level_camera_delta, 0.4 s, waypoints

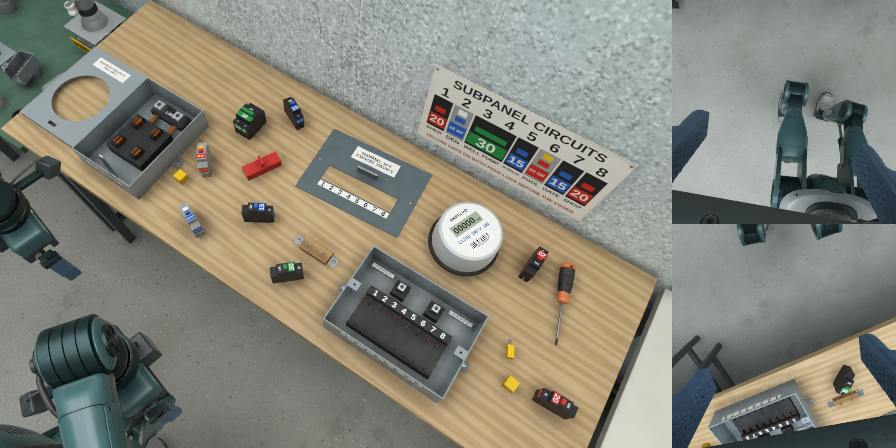R -253 721 96, 0 100 0, -69 0 73, 110. L -449 754 306, 0 100 0, 69 0 -73, 110. Base. Camera 1977, 1 91 42, 100 -1 0

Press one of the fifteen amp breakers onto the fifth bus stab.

R502501501500500500500 L502501501500500500500 B567487495
